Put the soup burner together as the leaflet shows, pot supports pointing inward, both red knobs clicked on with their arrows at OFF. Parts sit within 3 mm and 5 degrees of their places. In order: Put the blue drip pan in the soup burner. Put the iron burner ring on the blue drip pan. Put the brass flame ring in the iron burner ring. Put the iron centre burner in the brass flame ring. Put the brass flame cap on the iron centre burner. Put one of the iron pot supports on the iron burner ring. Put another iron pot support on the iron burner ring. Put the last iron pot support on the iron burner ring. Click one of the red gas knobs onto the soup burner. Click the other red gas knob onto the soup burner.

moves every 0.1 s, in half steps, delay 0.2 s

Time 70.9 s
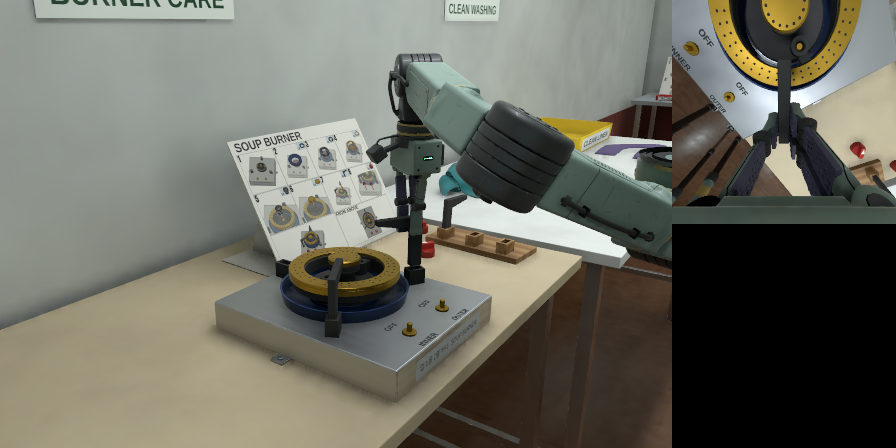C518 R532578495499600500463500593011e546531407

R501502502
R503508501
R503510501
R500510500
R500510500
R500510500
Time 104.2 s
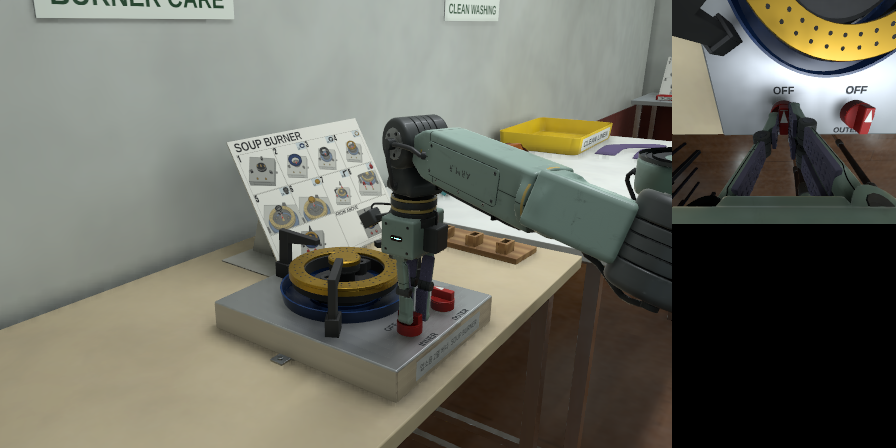C518 R526596449500600500563500578011e573545372

R500500500500500500514
hold
hold
hold
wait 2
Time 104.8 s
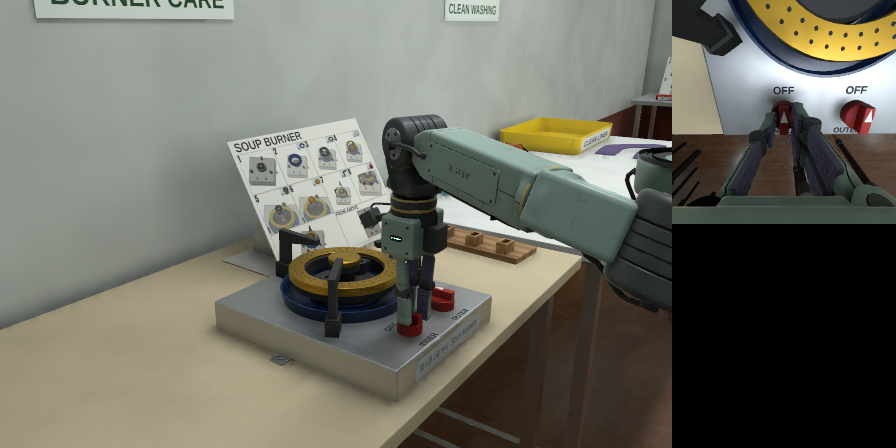C518 R526596449500600500563500578023e573545372

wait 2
R500484500
R497462499
R497434499
R500416500
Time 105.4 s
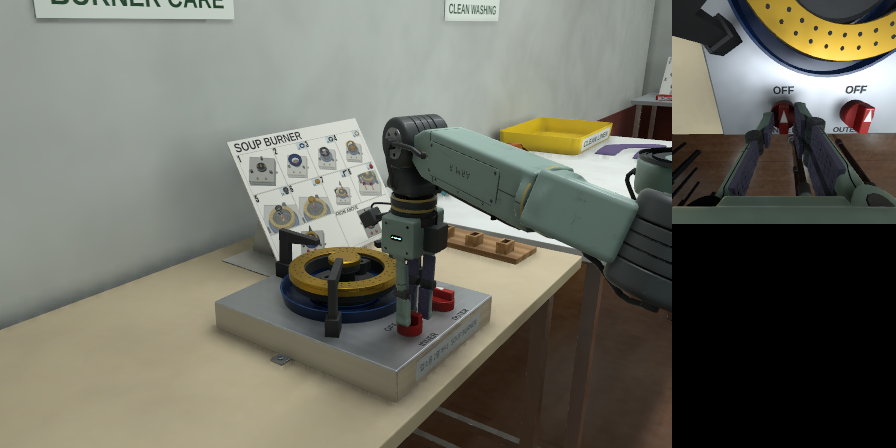C518 R526594449500600500563500578025e573545372

R500400500
R500398500
R500406500
R500422500
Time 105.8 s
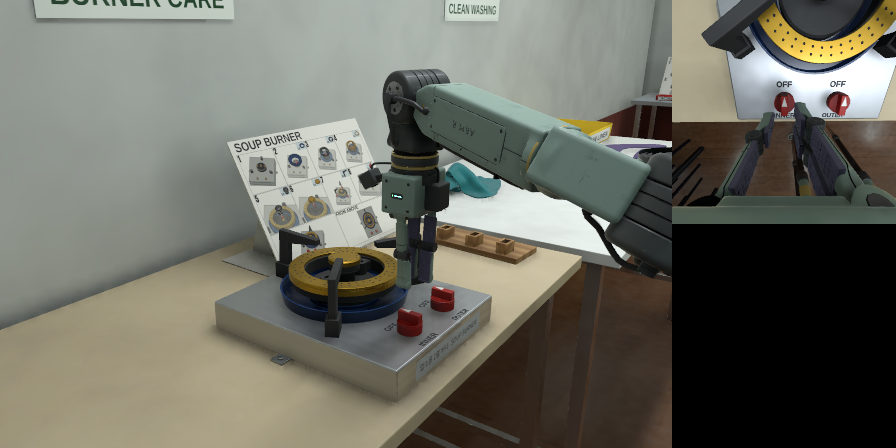C518 R526575449500600500563500578025e574535376

R500440500e494480513
R500464500e488500507
R500484500
hold
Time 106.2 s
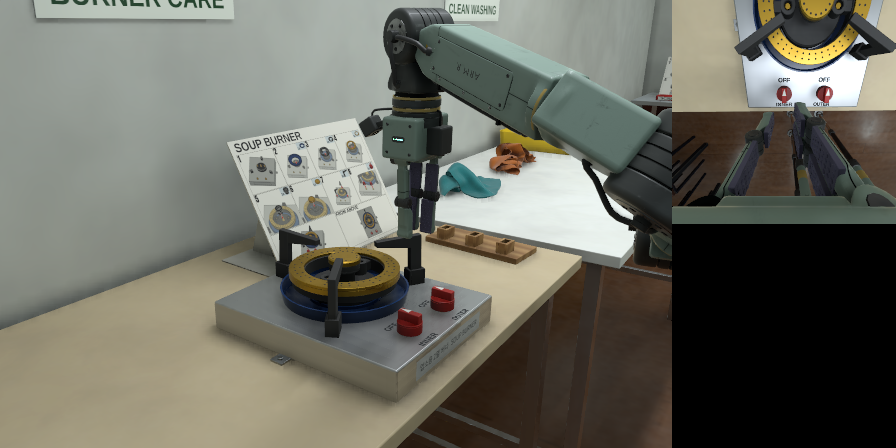C518 R526561449500600500563500578025e574530378

hold
hold
hold
hold
